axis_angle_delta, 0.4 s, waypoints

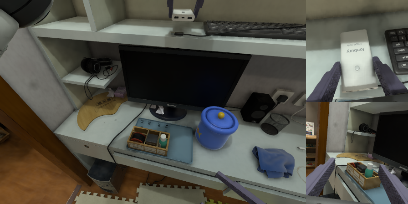R 282 -119 189, 50 86 0, 86 -50 0, 93. L 653 45 552, 70 7 -71, 9 -100 0, 67. Base. Head 14 42. Camera 151 20 607, 72 18 -67, 24 -97 0

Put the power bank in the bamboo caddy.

right position: 0.0 0.0 0.0; rotation: 0.86 -0.50 0.01 0.2
left position: -8.4 -0.4 0.3; rotation: 0.25 0.01 -0.97 25.2; gripper: 5.7
base: 0.0 0.0 0.0
